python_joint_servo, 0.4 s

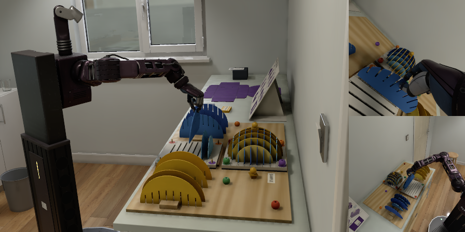R joints 64 118 -70 113 65 -64 63, 279 -574 213, -4 -2 -100, 54 -84 0, 0, tips 18 33 103, 18 44 104, 5 33 54, -8 32 49, -18 32 46. Torso joints 692. Base. Camera -858 -1655 683, 65 70 -30, 72 -70 -6
arm.servo_j([1.113, 2.057, -1.229, 1.967, 1.139, -1.113, 1.098])
arm.gripper.move(0.000)
arm.move_thumb(0.018, 0.033, 0.103)
arm.move_index(0.018, 0.044, 0.104)
arm.move_middle(0.005, 0.033, 0.054)
arm.move_ring(-0.008, 0.032, 0.049)
arm.move_little(-0.018, 0.032, 0.046)
torso.move(0.692)
base.move(0.000, 0.000, 0.000)

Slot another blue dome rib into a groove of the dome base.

arm.servo_j([1.121, 2.067, -1.368, 2.027, 0.941, -0.999, 1.256])
arm.move_thumb(0.018, 0.041, 0.100)
arm.move_index(0.017, 0.037, 0.101)
